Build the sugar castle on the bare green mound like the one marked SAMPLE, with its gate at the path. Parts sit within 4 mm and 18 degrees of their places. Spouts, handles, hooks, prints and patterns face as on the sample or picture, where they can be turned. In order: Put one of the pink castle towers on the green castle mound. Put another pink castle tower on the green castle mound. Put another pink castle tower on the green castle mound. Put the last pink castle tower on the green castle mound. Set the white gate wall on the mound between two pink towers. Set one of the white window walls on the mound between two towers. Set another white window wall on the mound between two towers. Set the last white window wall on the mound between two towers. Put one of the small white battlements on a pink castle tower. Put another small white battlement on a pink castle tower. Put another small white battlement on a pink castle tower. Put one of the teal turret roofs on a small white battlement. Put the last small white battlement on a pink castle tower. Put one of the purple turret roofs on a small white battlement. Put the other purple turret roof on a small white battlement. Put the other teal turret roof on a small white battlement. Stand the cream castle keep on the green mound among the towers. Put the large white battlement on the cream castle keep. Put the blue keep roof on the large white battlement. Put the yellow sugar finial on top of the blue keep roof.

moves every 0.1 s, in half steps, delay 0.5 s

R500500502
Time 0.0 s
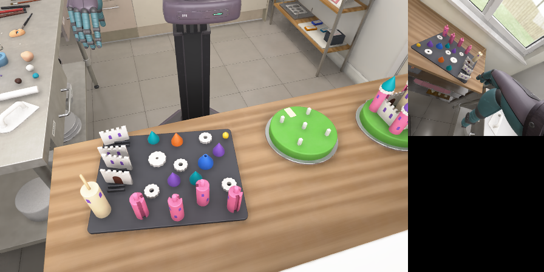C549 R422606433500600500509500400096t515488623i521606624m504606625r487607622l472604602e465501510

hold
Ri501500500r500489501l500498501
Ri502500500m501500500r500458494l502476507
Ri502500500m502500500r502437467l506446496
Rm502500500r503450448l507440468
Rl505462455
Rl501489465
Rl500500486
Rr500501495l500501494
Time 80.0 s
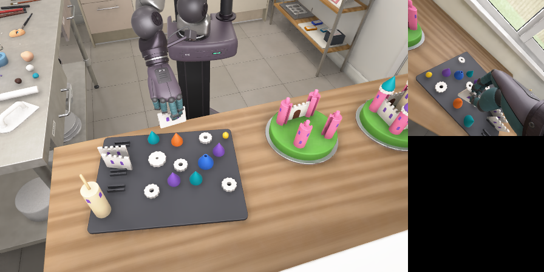C549 R481639386501600499534499406001t515537624i524553626m507553626r490542556l478542551e475544488

R640474500
R640474500498500498500
R640472498
R640474498
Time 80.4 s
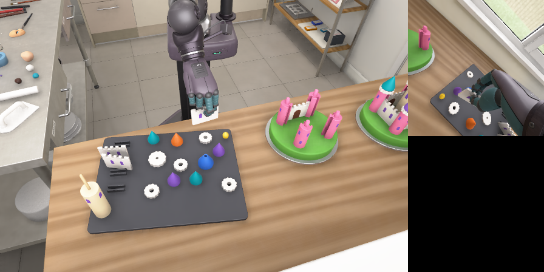C549 R504635385502600498535497406001t515537624i524553626m507553626r490542556l478542551e483543488

R640474498
R640474500498500498500
R638474500
R634474500498498498500
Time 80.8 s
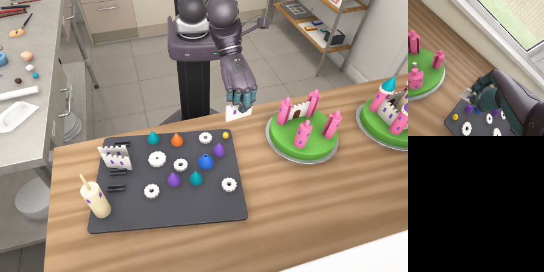C549 R527631384502600497535497406001t515537624i524553626m507553626r490542556l478542551e491544487

R628476501
R614484500
R596492501t503520492r500501500
R570502501498500498500
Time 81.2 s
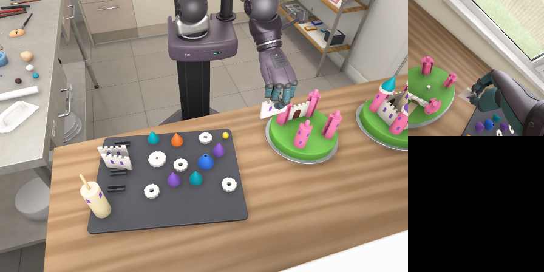C549 R550627383503600497535496406001t515537624i524553626m507553626r490542556l478542551e501546484

R546508501
R524508502
hold
hold
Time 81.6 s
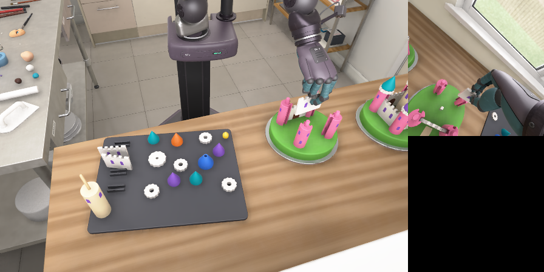C549 R571624382503600496536495407001t515537624i524553626m507553626r490542556l478542551e511550481

hold
hold
hold
hold
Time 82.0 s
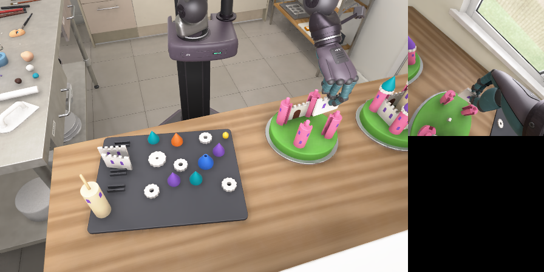C549 R579625382504600496536495407001t516537624i524553626m507553626r490543556l478542551e515552479

R494498502
hold
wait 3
Rr500498501
hold
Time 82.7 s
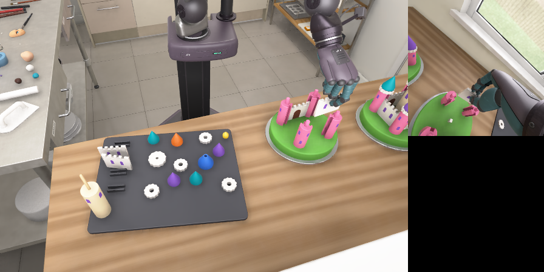C549 R579625382504600496536494407001t516537624i524553626m507553626r490543556l478542551e515552480

Rr500498501
Rr500498501
Rr500498501
Rr500498501
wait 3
R498502500500498502500
R500508502
R500520502498498502500
R500530502
R498534502
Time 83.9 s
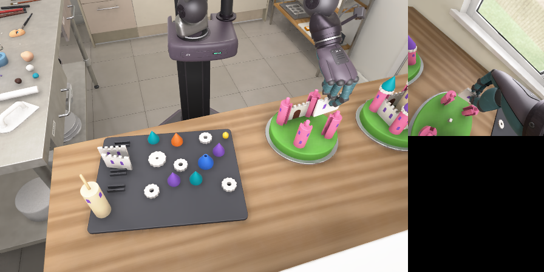C549 R578625382504600496536494407001t516537624i524553626m507553626r490539558l478542551e515552480

R498532500
R496530502
R496524502
R496516502
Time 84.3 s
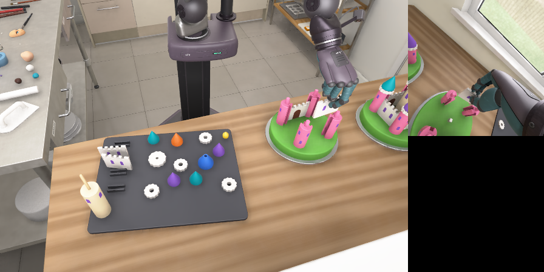C549 R579627382503600495537495407001t516537624i524553626m507553626r490539558l478542551e515553479

hold
hold
hold
hold
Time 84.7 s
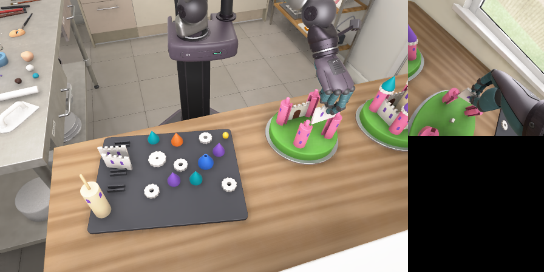C549 R579633382503600495537494407001t516537624i524553626m507553626r490539558l478542551e516554478

R498510502
R498524502
R498542502
R498552502
R498558502
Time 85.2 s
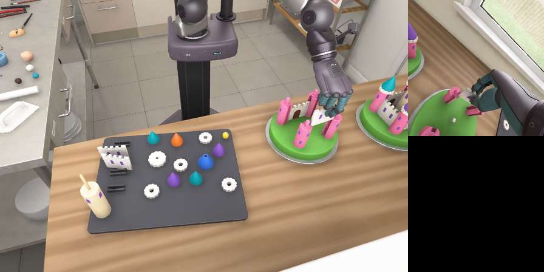C549 R579635382503600495537494407001t516537624i524553626m507553626r490539558l478542551e517554478

R498558502
R498554502
R498546502
R498536502
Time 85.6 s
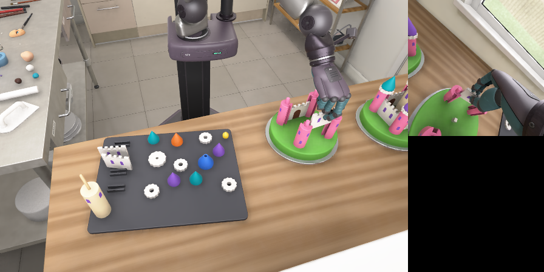C549 R579640382502600495537494407001t516537624i524553626m507553626r490539558l478542551e518555477

R496528502
hold
hold
R498500502
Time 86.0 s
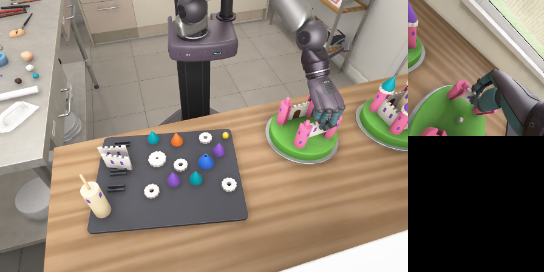C549 R579649382503600495537494407001t516537624i524553626m507553626r490539558l478542551e521558475

hold
hold
hold
Rt502515494i498492497m499492496r500499500
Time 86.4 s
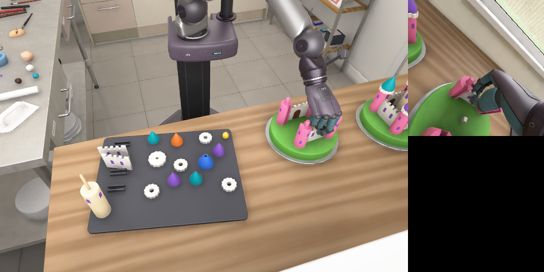C549 R579653382503600495537494407001t516537624i524553626m507553626r490539558l478542551e522559474

Rt501505498i499497499m500497499r500499500
Rt500499500i500501500m500501500r500501500
Rt500497500i500503500m500503500r500501500
Rt500496500i500506500m500505500
Rt500494500i500509500m500509500r500500504l500498504
Rt499497500i500506500m499506500r500500503l500499503
Rt499500500r500502505l501498506
R498494502r500501504l501500503
R498480502i500499500l500500503
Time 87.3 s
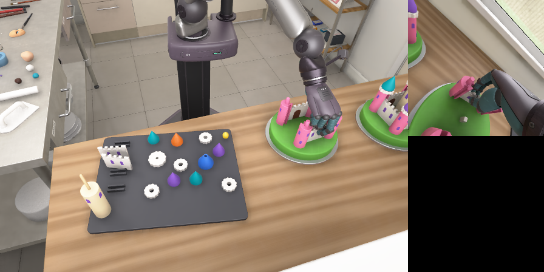C549 R579653382503600495537494407006t516534624i524556626m507555626r490539558l478542551e522559474

R496462500r500500502l500500502
R492436501500502500500
R482418499500506500500
R458408495502510500500l500500501
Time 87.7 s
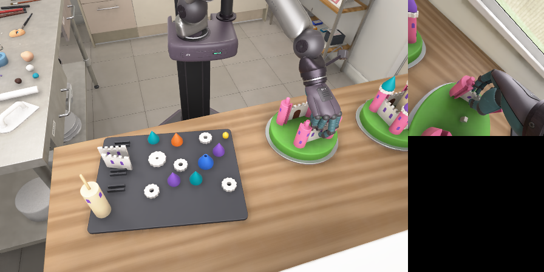C549 R579653382503600495537494407017t515531624i524562626m507562626r490539562l478540555e522559474

R427406491502512500500
R397422485502514500500
R374444483502514500500l501499501
R362470482502514500500
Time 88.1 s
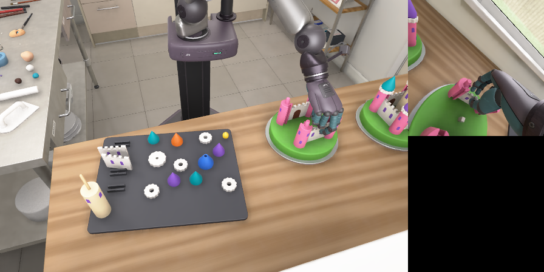C549 R579649382503600495536494407015t515532624i524562626m506562626r490540566l478540558e521558475

R358488480502514500500
R356502480502514502500
R356510480502514502500
R356516480500514502500
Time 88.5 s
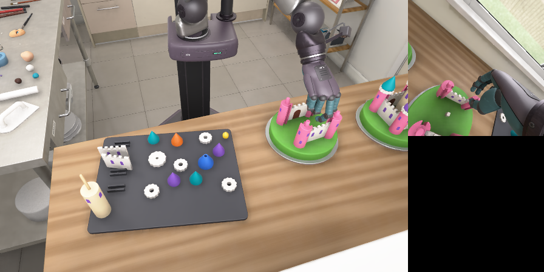C549 R567633380502600495530495405015t515532624i524561626m506562626r490540566l478540559e511551480

R356518480500514500500
R356520480502514500500
R356518480502514500500
R356520480502516500500
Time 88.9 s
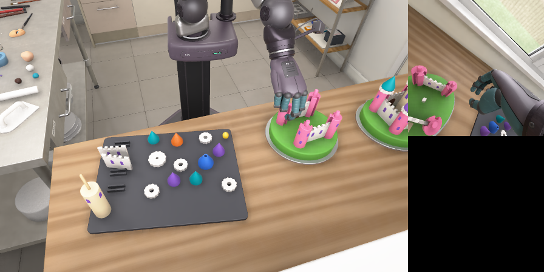C549 R547631377502600496523496403015t515532624i524561626m506562626r490540566l479539560e504548481

R354520480500516502500
R356520480500514502500
R356518480502514502500
R356518480502514500500
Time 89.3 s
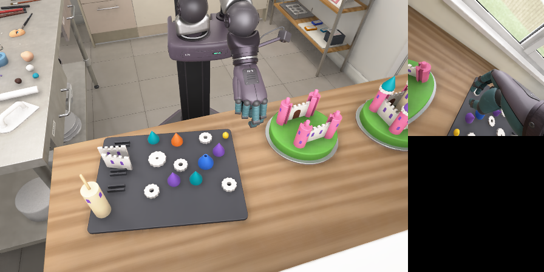C549 R522634374502600497515497401015t515532624i524561626m506562626r490540566l479539560e495547480

R356520480502514500500
R356520480500514500500
R356520480500514500500
R356520480500516500500
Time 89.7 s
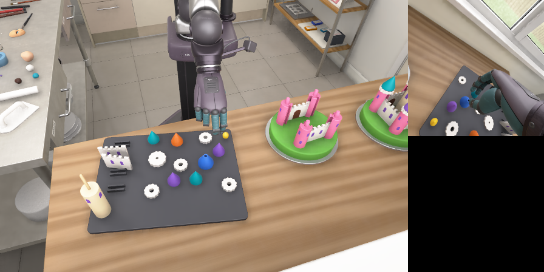C549 R498638371501600498506498400015t515532624i524561626m506562626r490540566l479539560e487547478

R356520480502516500500
R362520482502514502500
R368520481500514502500
R385524486500512502500
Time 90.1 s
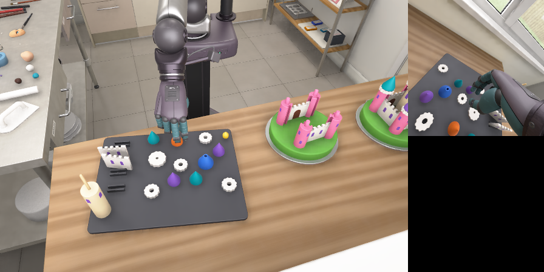C549 R475641367501600499499499400015t515532624i524561626m506562626r490540566l479539560e478550474

R403526489500510500500
R433528493
R458526495500504500500
R480518497
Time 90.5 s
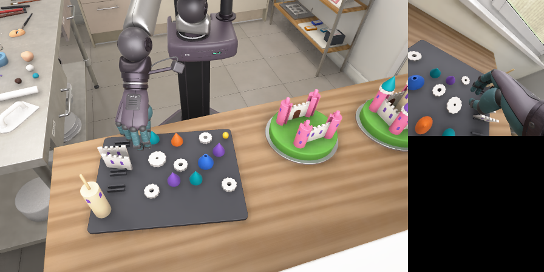C549 R453645364500600500490500400015t515532624i524561626m506562626r490540566l479539560e469554469

hold
hold
hold
hold
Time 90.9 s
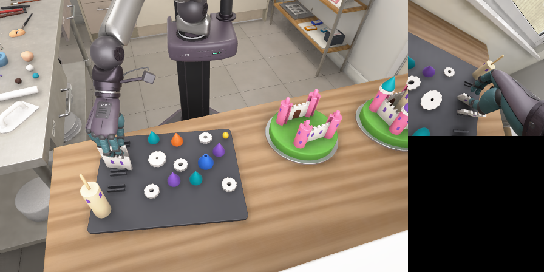C549 R438649362500600500485500401015t515532624i524561626m506562626r490540566l479539560e463558465

hold
hold
hold
hold
R504498502
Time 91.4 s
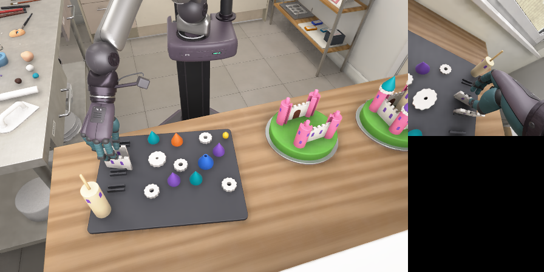C549 R436651362500600500485500401015t515532624i524561626m506562626r490540566l479539560e462559464

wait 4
R500518504
R502536504
R502546504
R502542502
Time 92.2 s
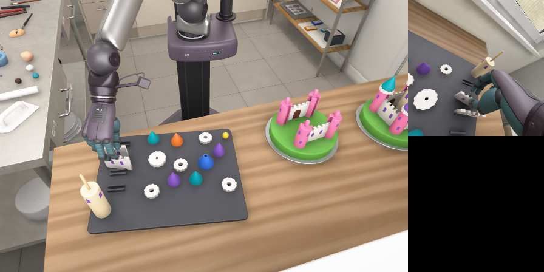C549 R436651362500600500485500401015t515532624i524561626m506562626r490540566l479539560e463559464

R500528502
hold
hold
hold
hold
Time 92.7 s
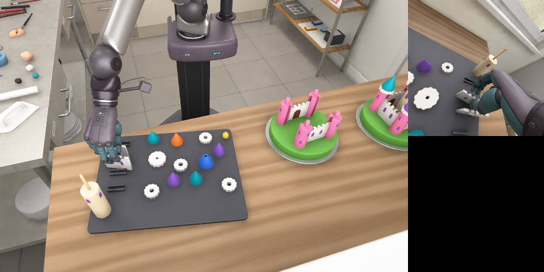C549 R437655362500600500485500401015t515532624i524561626m506562626r490540566l479539560e462560463

Rt500505500i500494500m500494500
hold
Ri499493499m500494499
Rt500504500i499493499m500494499
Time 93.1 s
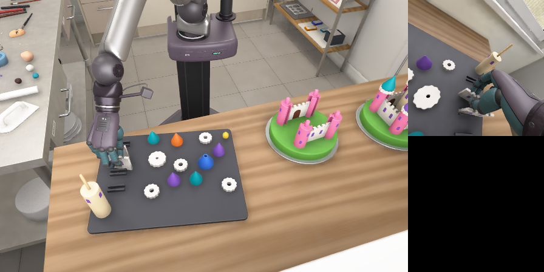C549 R437659362500600500485500401015t515532624i524561626m506562626r490540566l479539560e461562462

Rt500499500m500494500
Rt500502500i500499500m500499500
Rt501510497i499498499m500498498r500501499l500500499
Rt502519493i498495497m499496496r500500497l500500497
R500496502t502521491i498491496m499492495
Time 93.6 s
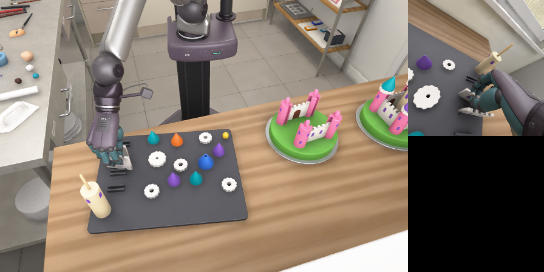C549 R437659362500600500485500401005t515536624i524555626m506556625r490540566l479539560e461562462

R500480502500502500500t502519493r500500497l501500497
R502460502500504500500i498489496m499490495r500500497l501501497
R508434503498510500500r500500497
R523412506498516500500r500500497l500500498
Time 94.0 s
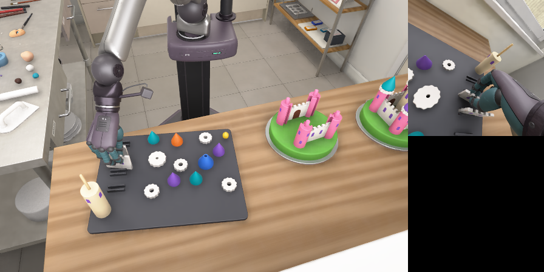C549 R437659362500600500485500401003t515536625i524554626m507555625r490540565l479539559e461562462

R547398511498522502500r500500497l500500498
R573394517500528502500
R600406523500530500500
R618420528498532500500r499501499l500501499
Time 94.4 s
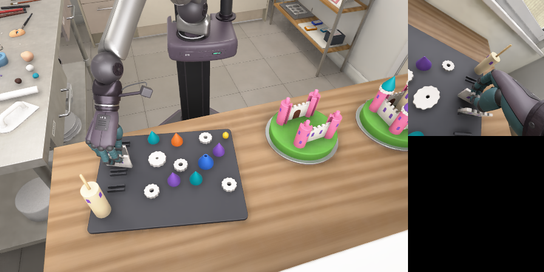C549 R437656362500600500483500401001t515538624i524554625m506555625r490540561l479540555e463560463

R633440531498532500500
R639456532498532500500
R643468534498532500500m500491496r500501499l500501499
R645474534498532500500
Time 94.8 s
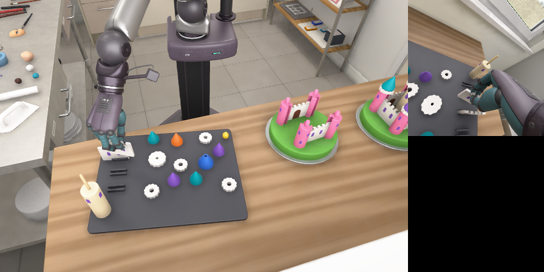C549 R444641363500600500471499404001t515538624i524553625m505554625r491540558l479540553e478553469

R647480534500532502500
R649482532500534502500r500502499
R649484532500534500500
R647484534498534500500
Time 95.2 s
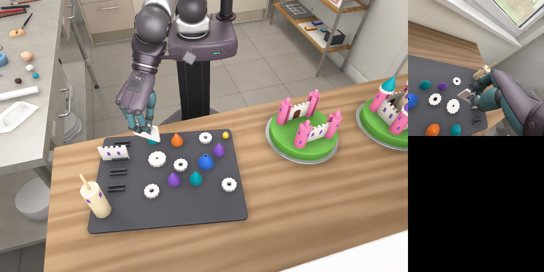C549 R465631368499600499455498411001t515538624i524553625m505554625r490540557l479541552e495549477

R647484534498532500500
R645484534498532500500
R645484534498532500500
R645484534500532500500
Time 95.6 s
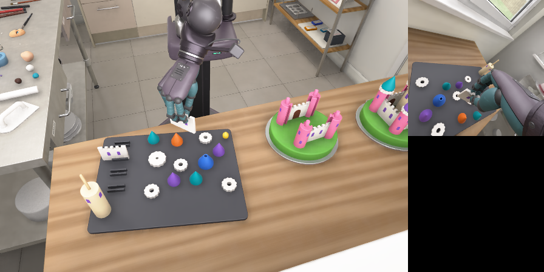C549 R489628372498600498439498421001t515538624i524553625m506554625r490542556l478542551e510549482

R647484534500532500500
R645486534500532500500
R643486534498532500500
R637488532498530500500
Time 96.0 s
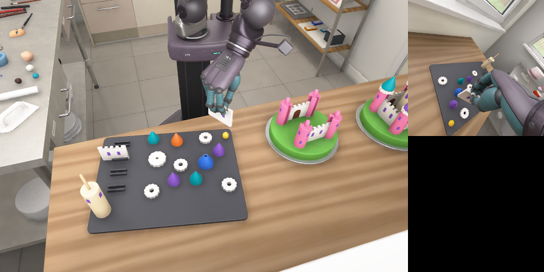C549 R513625377498600497426497433001t515538624i524553625m506554625r490543556l478542551e521553484

R622492529500526500500
R602500525500522500500
R574510519500516500500
R547514513500510500500
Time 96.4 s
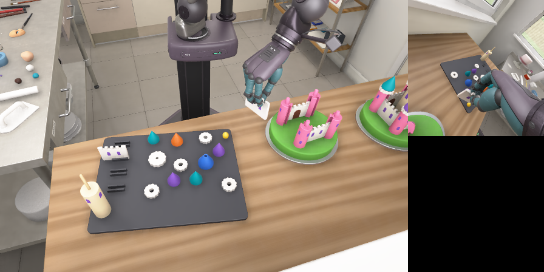C549 R537623382497600497415496448001t515538624i524553625m506554625r490543556l478542551e533561483

R525512508
hold
hold
hold
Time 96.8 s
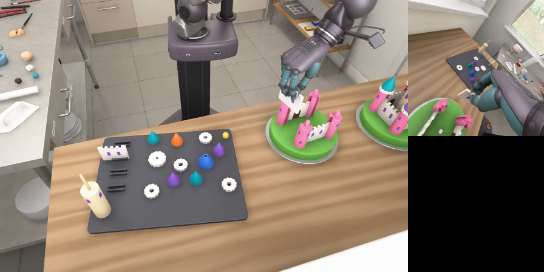C549 R557622385496600497408495461001t515538624i524553625m506554625r490543556l478542551e541571478

hold
hold
hold
R494498502
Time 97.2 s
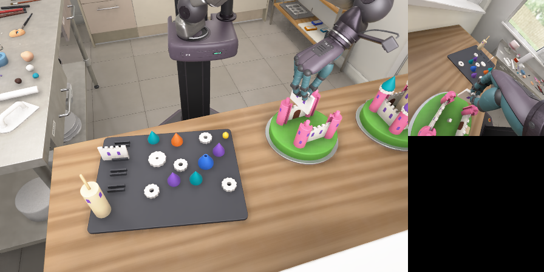C549 R562624386496600497407495464001t515538624i524553625m506554625r490543556l478542551e543573477

hold
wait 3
Rt503519493i497489495m499490495r500498501
hold
Rr500498501
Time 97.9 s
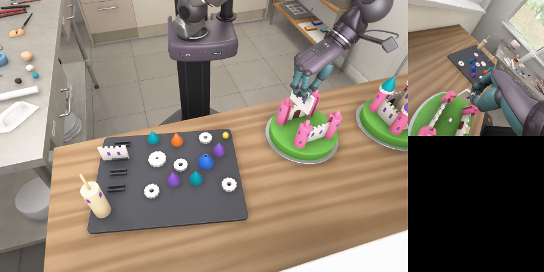C549 R561624387496600497407495463001t515538624i524553625m506554625r490543556l478542551e543573477

Ri497490496m500491495r500498501
hold
Rr500498501
hold
hold
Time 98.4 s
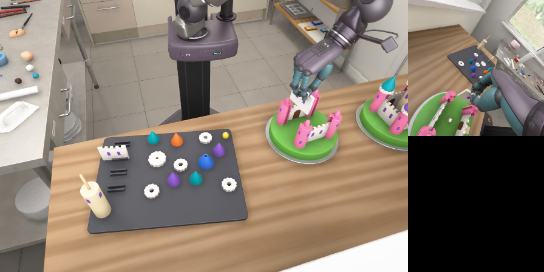C549 R561624387496600497407495463001t515537624i524553625m506554625r490541557l478542551e543573478

hold
R496502500500504498500
R496508500500508496500
R496520500
R496530502
R498534502
R498532504
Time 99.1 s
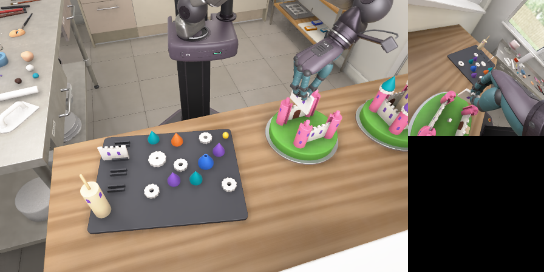C549 R561624387496600497407495464001t515537624i523553625m507554625r490538558l478542551e543573477

R498528502
R498524502
R498516502
hold
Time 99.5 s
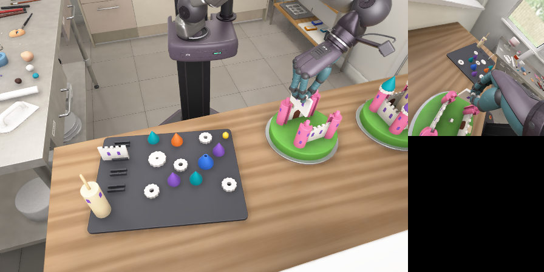C549 R561628386497600497406496467001t515537624i523553625m507554625r490538558l478542551e543574477

hold
hold
hold
R496510502
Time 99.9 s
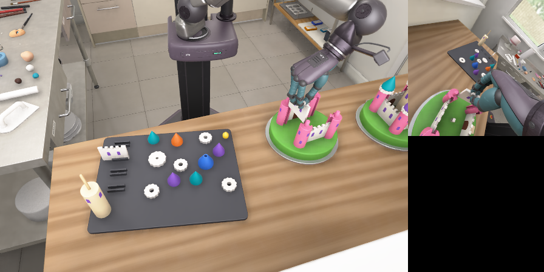C549 R561633386497600497406496467001t515537624i523553625m507554625r490538558l478542551e544575477

R496524502
R496542502
R498552502
R498558502
R498560502
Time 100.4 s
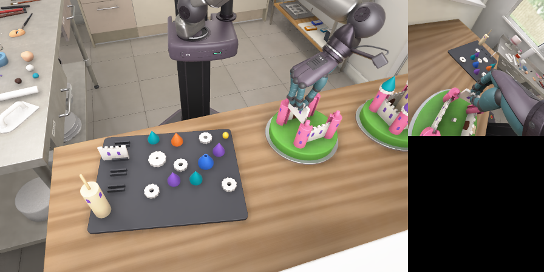C549 R561634386497600497406496467001t515537624i523553625m507554625r490538558l478542551e544575477

R498554502
R498546502
R496536502
R496528502
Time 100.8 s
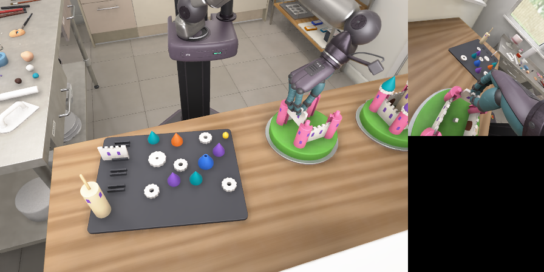C549 R561640386497600497406497467001t515537624i523553625m507554625r490538558l478542551e546576477

hold
hold
hold
hold
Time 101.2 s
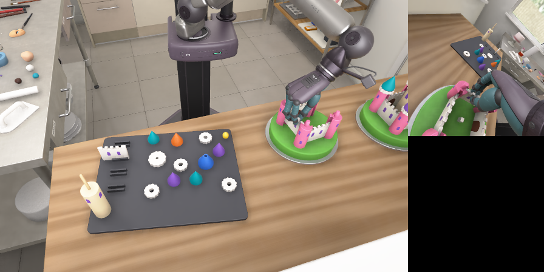C549 R561649386497600497406496467001t515537624i523553625m507554625r490538558l478542551e547579476

Rt501510497i499495498m499495498
Rt500501500i500500501m500499500
Rt500498500i500502500m500502500
Rt500496500i500505500m500504500
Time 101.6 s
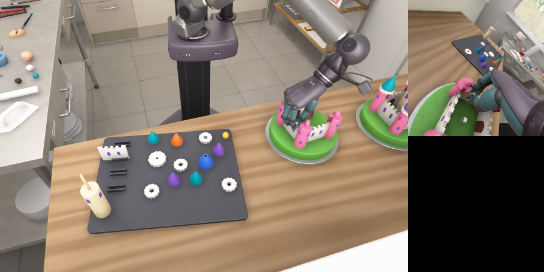C549 R561652386497600497406496467003t515536624i524554626m506554625r490538558l478542551e548579476

Rt500495500i500509500m500507500r500500502l500499501
Rt500495500i500507500m500506500r500501505l500499504
Rt500499500r500501504l500499503
Ri500500499r500500503l501499505
R498490502r500500502
R498474502l500499504
R486454499500494500500r500501501l500500502
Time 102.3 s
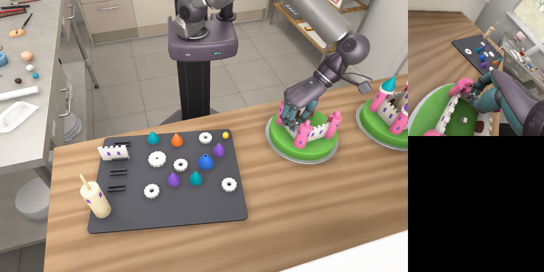C549 R561652386497600497406496467015t515531625i523562626m507561625r490538560l478541553e548580476

R466440496500486500500r500501501
R433442493502476500500l500500501
R401456489502468500500r500501501
R375474485502464500500r500501501
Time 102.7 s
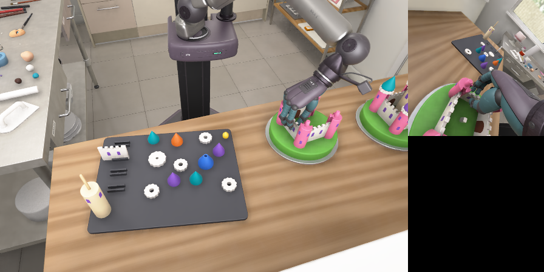C549 R561651387497600497406496467015t515532625i523562625m507562625r490539564l479539558e547579476

R361488484500462500500
R357498484500460500500
R355504484500460500500
R355506484500460500500
